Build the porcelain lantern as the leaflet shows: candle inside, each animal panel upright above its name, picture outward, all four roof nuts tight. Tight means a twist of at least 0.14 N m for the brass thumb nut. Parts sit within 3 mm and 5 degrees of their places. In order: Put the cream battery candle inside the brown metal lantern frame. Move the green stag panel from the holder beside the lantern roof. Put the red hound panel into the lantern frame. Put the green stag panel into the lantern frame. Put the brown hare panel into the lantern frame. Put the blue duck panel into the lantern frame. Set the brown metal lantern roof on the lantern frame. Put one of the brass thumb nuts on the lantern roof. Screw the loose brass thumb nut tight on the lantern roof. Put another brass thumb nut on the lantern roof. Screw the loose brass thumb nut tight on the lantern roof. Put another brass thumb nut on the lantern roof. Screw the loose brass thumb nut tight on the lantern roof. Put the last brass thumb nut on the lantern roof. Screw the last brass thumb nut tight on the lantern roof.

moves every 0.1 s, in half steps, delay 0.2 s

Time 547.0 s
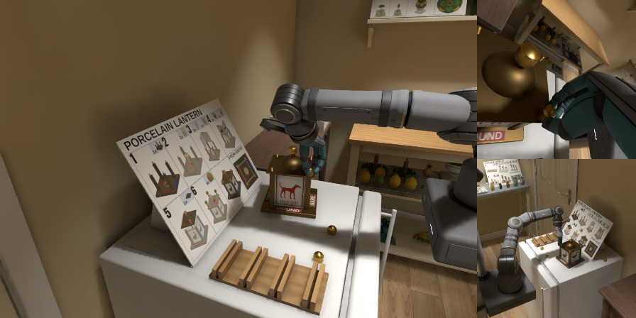C524 R543582417500600500581500558010t511527603i518553605m504546603e597537374

Rt511515495i500486495
Rm500499500
R497498508500498500500t506508498i500493498
R496498509500496500500t500501500i499500500m500499500
R496498509500486500500t500499500i499501500m500501500
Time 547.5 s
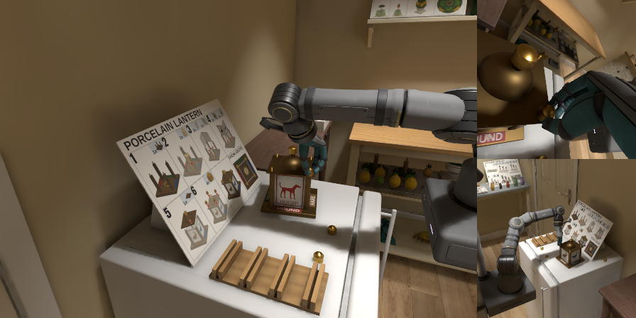C524 R543582417500600500582500557011t511527604i518553605m504547603e597537375

R497496508500472500500i499501500m500502500
R496494505502448501500t502499500i500502500m500503500
R498492503502420501500t502498500i500503500
R498494503500396500500t503495500i500506499m500509500
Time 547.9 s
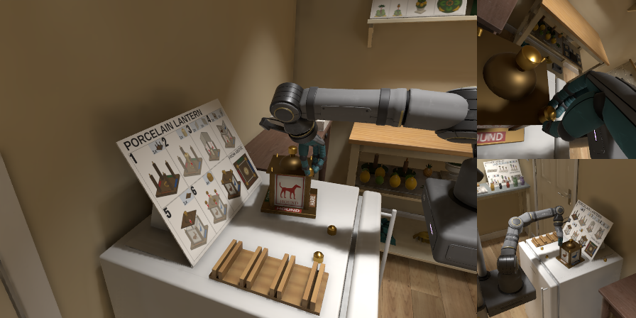C524 R542581417500600500576500564015t509524604i516555606m503549604e598536374

R498496503500384500500t503495500i501504499m500510500e591442448
R499500502500382500500i501502500m500508501
R502502501500380500500m500503501
R503504500502392501500t500500501m500500501
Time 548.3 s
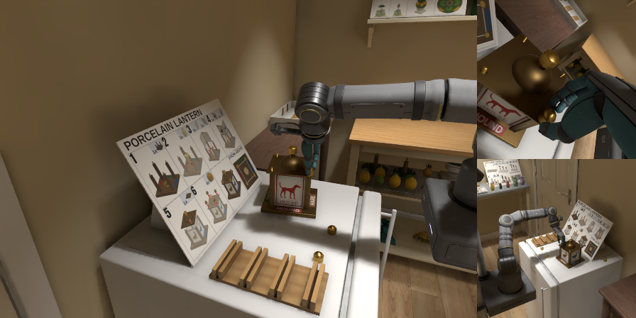C524 R542581418500600499521501598028t512519604i517560605m503560604e612527364

R503506500502414501500
R502506501502444501500
hold
hold
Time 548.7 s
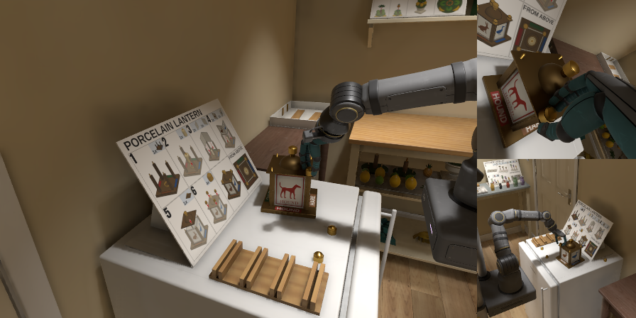C524 R542581417500600500471500596029t513519605i517560605m503560605e623519364

R499500502500498500500
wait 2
R500498503500502500500t500506500i500495500m500495500
hold
R500498503500506500500t500506500i500495500m500495500
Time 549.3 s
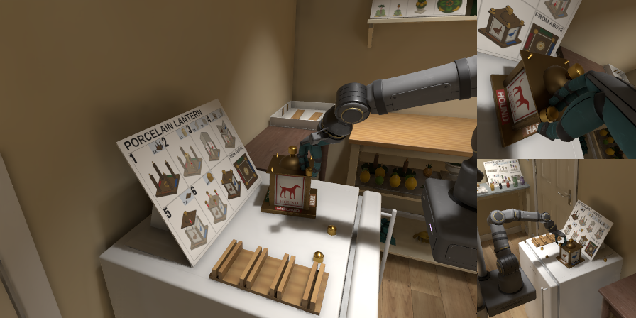C524 R542582417500600500463500593028t513519605i517560605m503560605e625516365

R499500502500510500500t500505500i500495500m500495500
R499500502500518500500t501509497i500495498m500498499
R500500503500528500500t503524490i500485494m500494497
R500500503500540500500t505535481i499477490m501490495
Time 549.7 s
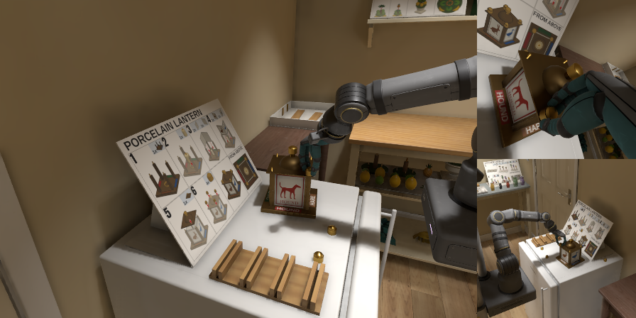C524 R542581417500600500466500594017t512525605i517555606m503554605e624517365

R499498504500546500500t506535481i499477490m501490495
R499498504500536500500t507536479i497476488m501489495
R499498504t509534480i497477489m500489495
Rt510531483i499480491m500490495
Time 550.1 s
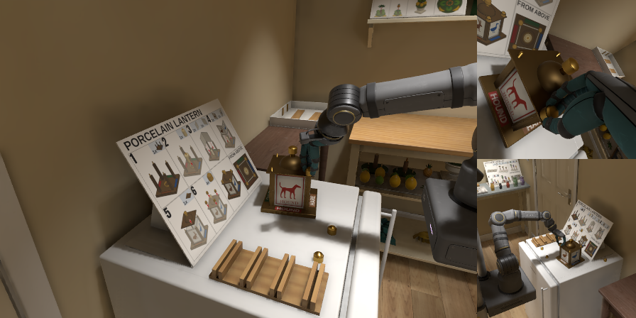C524 R542582417500600500488500599012t509528604i518553605m504553604e619523362

Rt510527486i497483492m500491496
Rt509524489i495486494m500493497
R496498505499504502500t508521492i494488495m500495498
R499498504499524502500t509521491
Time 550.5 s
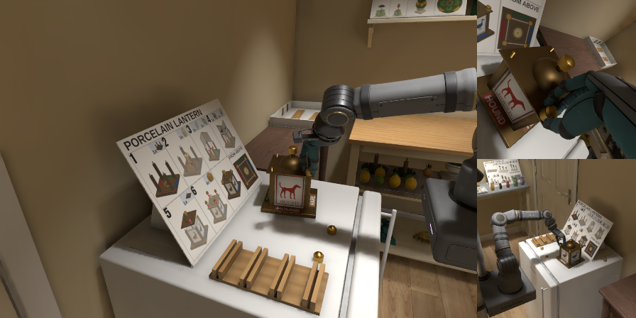C524 R542582417500600500494500600011t510528603i523551604m504552604e619523362

R500498503500542500500t510523491i498486495m500494498
R500498503500540500500t510524490
Rt511527488i499484493m500493497
R502498504500510500500t512527488
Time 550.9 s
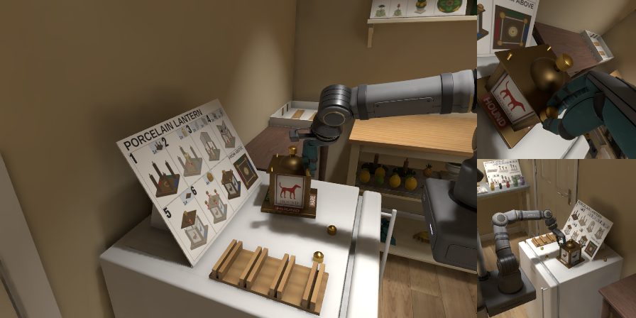C524 R542582417499600500504500600013t509527604i518553605m504553604e616525362

Rt513526488
Rt513527487i497484493
R499498504500506500500
R499498504498526499500
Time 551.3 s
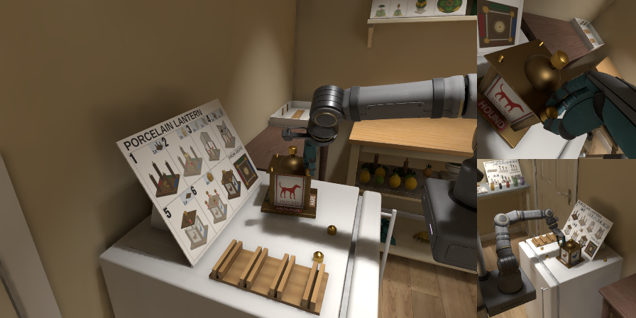C524 R542582417500600500514500599012t509527603i520552604m503552604e614527362

R501498506498546499500t514528487i498482493
R502498504498544499500
R505498504500528500500t507530485i499481492m501492497
hold
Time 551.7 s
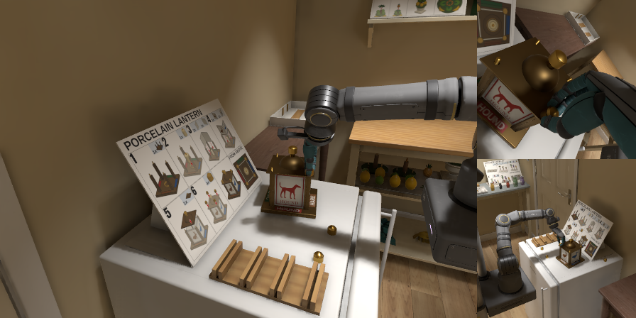C524 R542582417500600500525500597012t514528604i518553604m503553604e611529363

Rm501491496
Rt499523489i500484493m501490496
Rt494509496m501493497
Rt491477508i502507502m500506502
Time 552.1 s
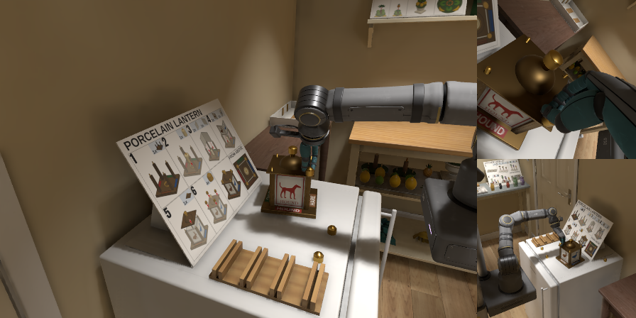C524 R542582419500600500536500593000t523547596i516548603m503550603e608531365

Rt490471508i502513502m500514503
Rt490470508m500517503
Rt488467507i501507501m500508501
Rt486464506m500501499
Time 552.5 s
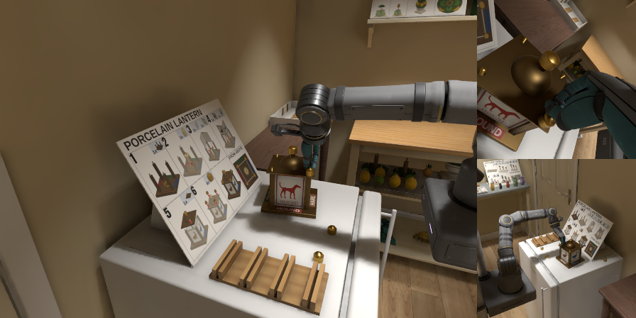C524 R542581419500600501537499593002t522543598i517557605m503558605e608531365

Rt485460505
Rt483457504m500498500
Rt482455502
Rt481457500
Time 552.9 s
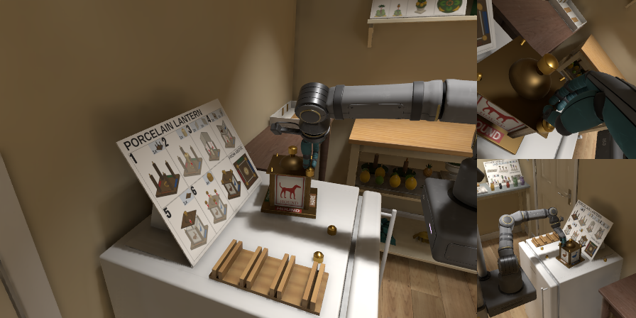C524 R542581420500600501537499593012t520537599i518561606m503562605e608531365

R502512481t480457499
Rt480460498
Rt479463497
Rt478466497
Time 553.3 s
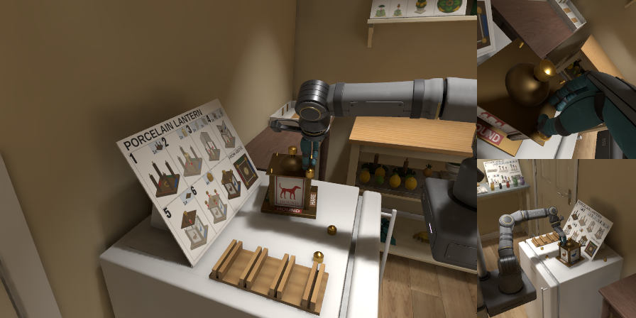C524 R542579420499600501538500593024t518524603i518561606m504561606e608530365

Rt478469496
Rt477471496
Rt477474496
Rt477476496
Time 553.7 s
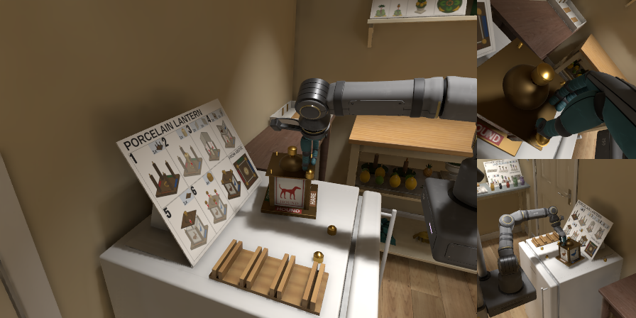C524 R542579420498600500538500593026t517522604i518561606m504561606e608530366

Rt477477497
Rt477476497
Rt478475498
hold
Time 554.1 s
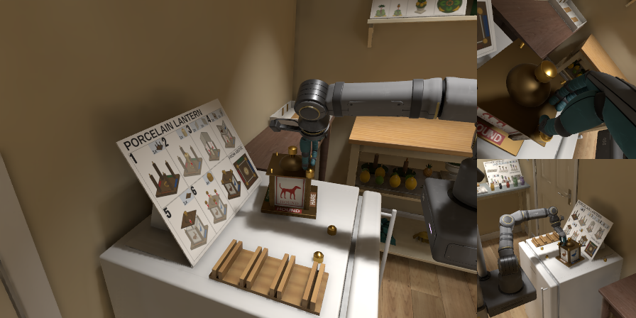C524 R541580420498600501538500593021t516528602i518561606m504561606e608530366

Rt483472501
Rt485471502
Rt484470502
Rt483468502
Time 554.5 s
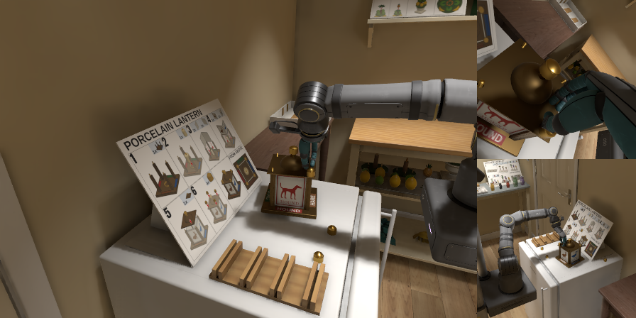C524 R541580420499600501537500593015t516533600i518561606m504561606e608531365

Rt484467502
R505508484t485466502
R503504492t486465502
R499498502t486464502
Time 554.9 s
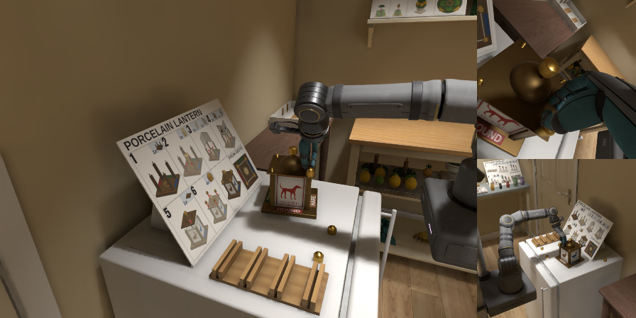C524 R541580420499600501537499593015t518533600i518561606m504561606e608531365

R496492502t488464502
R495486496
R499476502t500499501
R503468500t504515502
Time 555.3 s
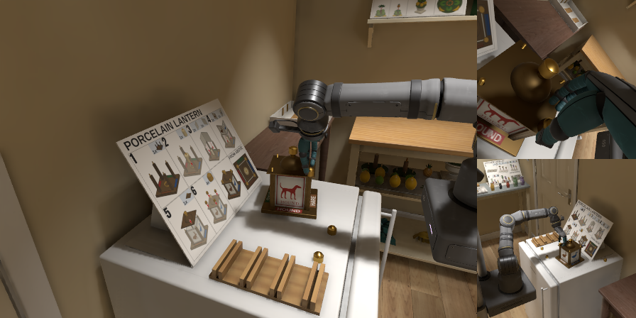C524 R541579420500600500537500593048t507500603i518561606m504561606e607531366

R507466490t504518502
R509470482t503512500
R506482485t503506500
R503492492
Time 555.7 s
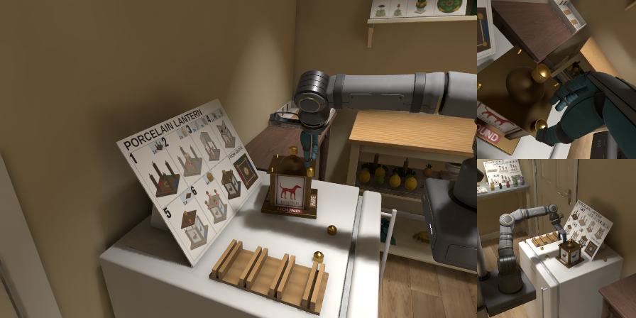C524 R542574419500600500536500593033t511516605i518561606m504561606e609529366

Rt501501500
hold
hold
R507496490500494500500
R514494475500488500500
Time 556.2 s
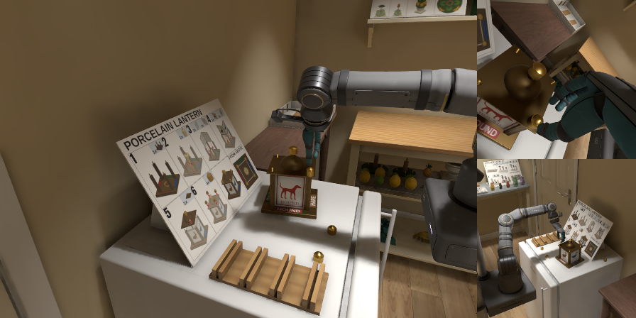C524 R542573417500600500536500593030t513518605i518561606m504561606e609528366

R526500452500476500500e557476470
R535512434500466500500e576474462
R540534423500460500500e585480456
R540554423500460500500
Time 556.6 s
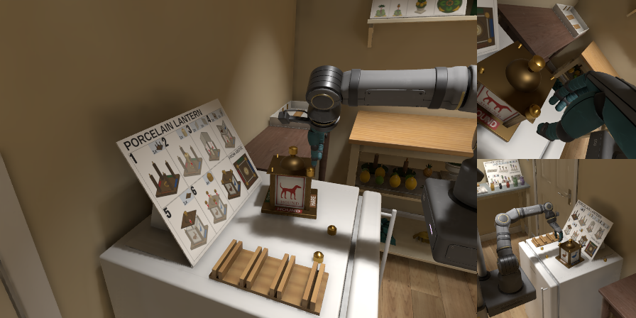C524 R545573411500600500526500597030t513518605i518561606m504561606e617525362

R533576435500468500500
R526592452498476499500
R516598472498486499500
R509596484498492499500
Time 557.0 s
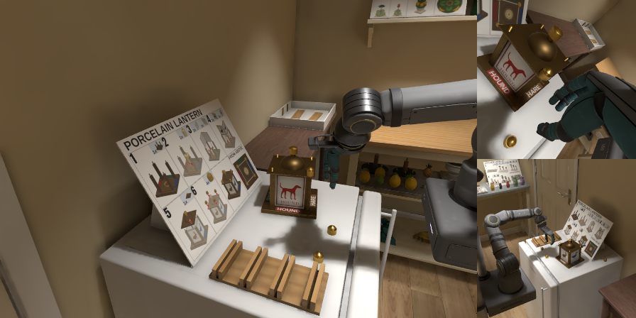C524 R552584399500600500505500600030t513518605i518561606m504561606e629526355

R505586494500496500500
R502572497
R502548501
hold
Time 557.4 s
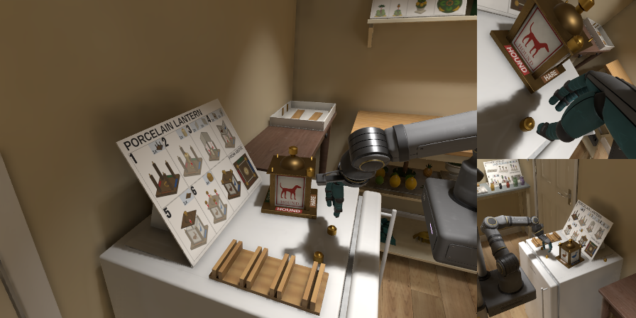C524 R553600397500600500502500600030t513518605i518561606m504561606e628531352

hold
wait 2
R499510502499498502500
R499520502
R500532500
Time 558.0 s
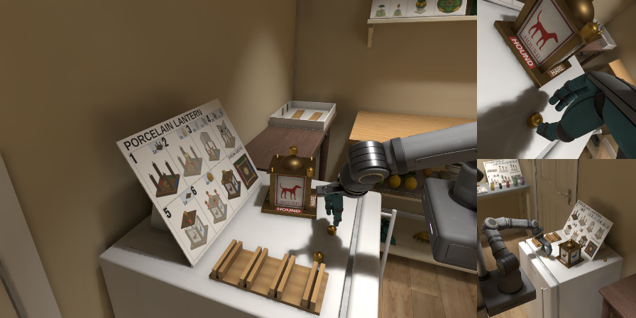C524 R553603397500600500502500600030t513518605i518561606m504561606e628532352

R499534502
R499534502
R500530503
R502520501
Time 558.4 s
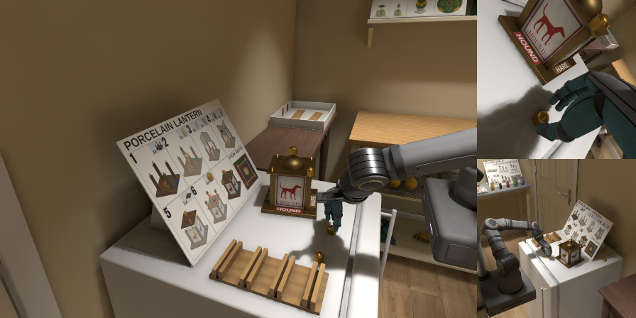C524 R553608396499600500501500600030t513518605i518561606m504561606e627534351

hold
hold
hold
Rt500504500i500496500m500497500
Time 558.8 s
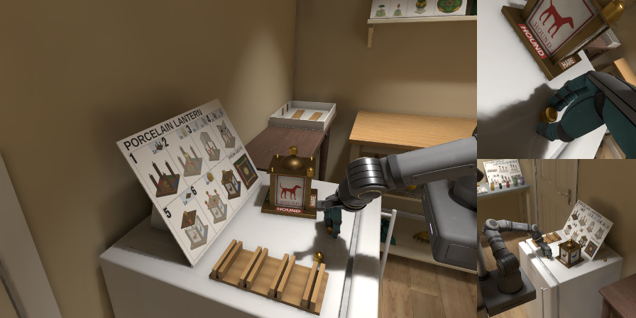C524 R553611396499600500501500600030t513518605i518561606m504561606e626535351

Rt500506500i500494500m500494500
Rt500506500i500494500
Rt500505500i500494500m500494500
Rt500505500i500494500m500494500
Rt500501500i500498500m500494500
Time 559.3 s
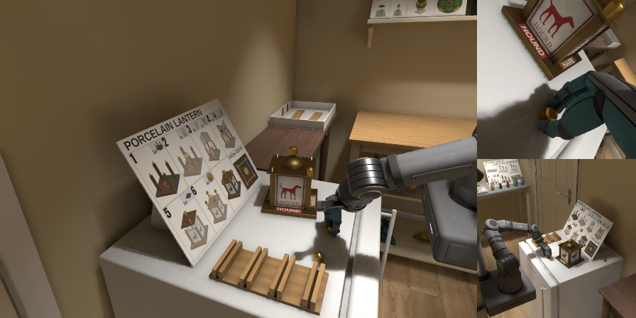C524 R553611396499600500501500600019t513524605i518555606m504555606e626535351

Rt500503499i500496499m500499499
Rt500508498i499494498m500499499
Rt501511497i499493498
Rm500498499
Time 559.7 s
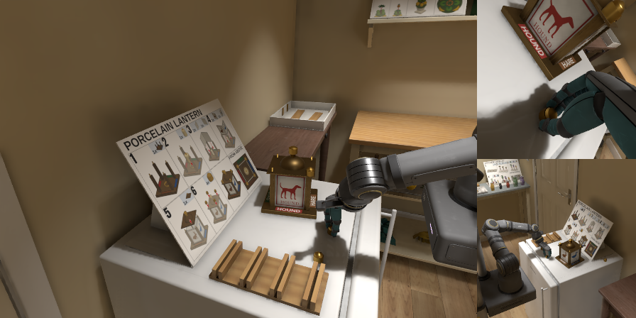C524 R553611396499600500501500600016t513523605i518553606m503552606e626535351

R500496503t501510497m500497498
R499480502i500493498
R499460504i500492498
R502432511500496500500t501510497
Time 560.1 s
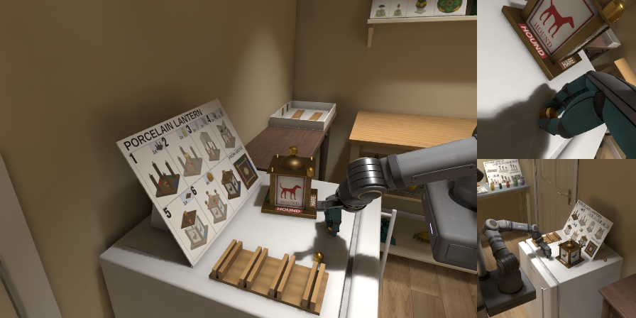C524 R553611396499600500501500600015t513525605i518553606m503552605e626535351

R508412523500488500500
R513408542500478500500
R520416560500468500500t501511497i499492497m500497499
R524434575500460500500t501512497i499491497m500496499
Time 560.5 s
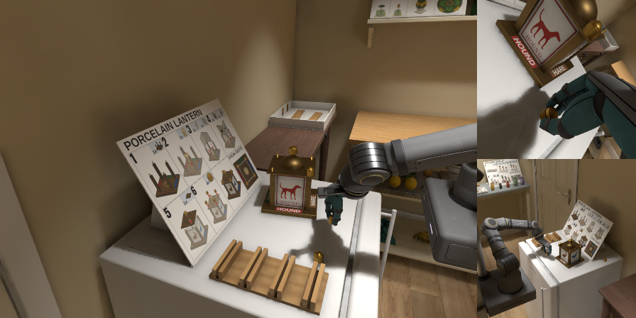C524 R553602398499600500499500600014t513525604i518553606m503552605e629531352

R525448581500456500500
R519458582501454498500
R512462581501456498500
R502462581501456498500
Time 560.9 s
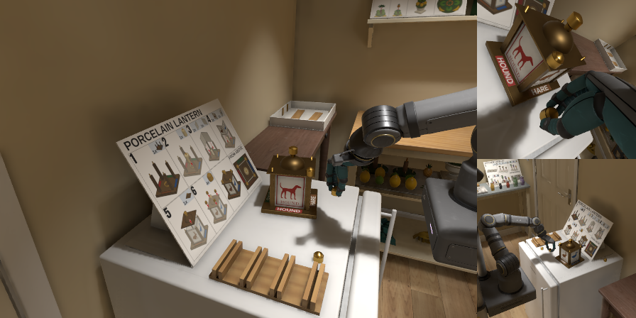C524 R557588410499600499474501597014t513525605i518552606m503552605e637517360

R490462580500456500500
R480462580500454500500
R470464580500456500500
R464466578500456500500
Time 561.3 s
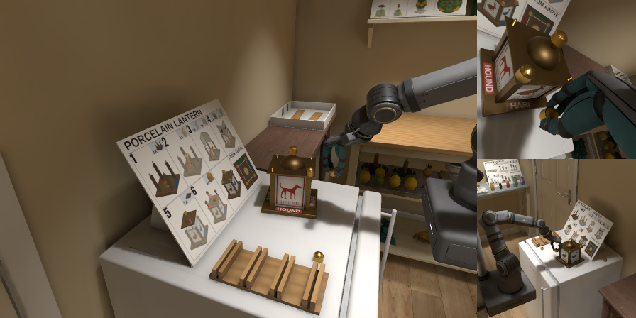C524 R557583422500600499453501588014t513525605i518552606m503552605e639509368

R461470576500458500500
R466480562500464500500
R474490548500468503500
R484498528500454503500
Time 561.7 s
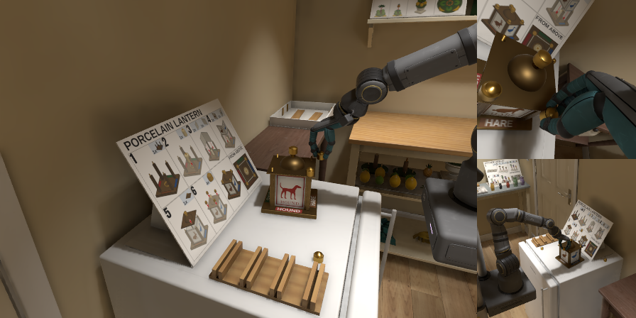C524 R551576436501600499430501571014t513525605i518552606m503552605e636499390

R493498512500434503500
R498500506500416500500e545490634
R500502503500398500500
R499502502500382500500
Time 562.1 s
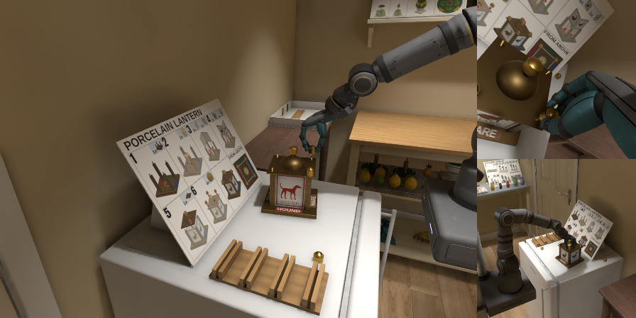C524 R548575440500600500412500548014t513525605i518552606m503552605e640496408

R499500502499370502500
R500498503499364502500
R500500503500364500500
R500502503500364500500
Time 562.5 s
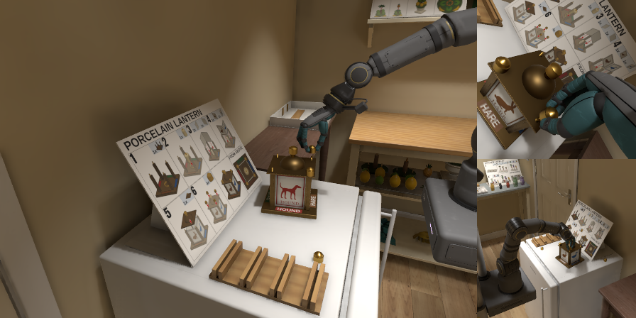C524 R548576440500600500402500482014t513525605i518552606m503552605e647505441

R499502502500364500500
R499502502500364500500
R500500500501364498500
R500500500501364498500
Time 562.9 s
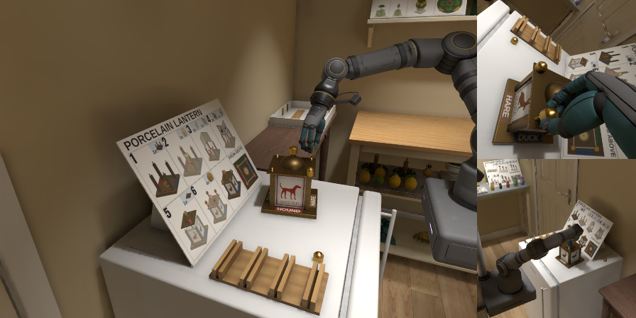C524 R548576440500600501436500423014t513525605i518552606m503552605e640520457

R500498500501364498500
R500498500501372498500
R501496498501408498500
R501496498501450498500
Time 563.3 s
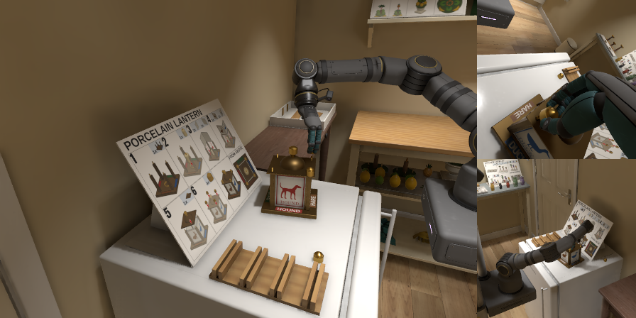C524 R548576441499600500519500402014t513525605i518552606m503552605e616535457

hold
R502496501
hold
hold
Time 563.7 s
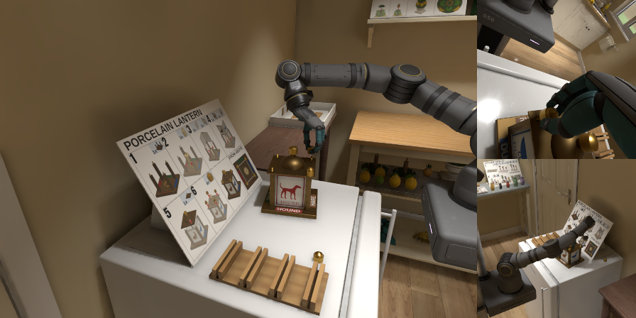C524 R548576441500600500548500413014t512525605i518552606m503552605e610536454

hold
hold
R501498498
hold
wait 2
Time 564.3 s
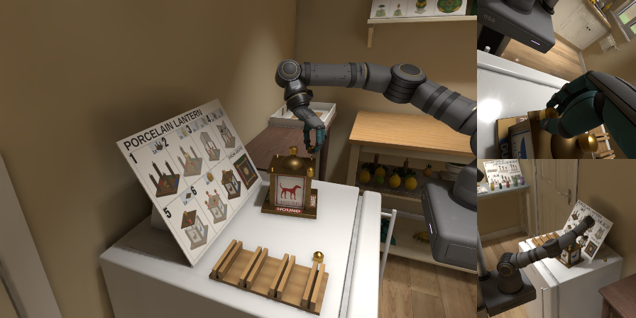C524 R548576440500600500549501413014t512525605i518552606m503552605e610536454

R502504501
R503510502
R503514502
R502514501
R502514501
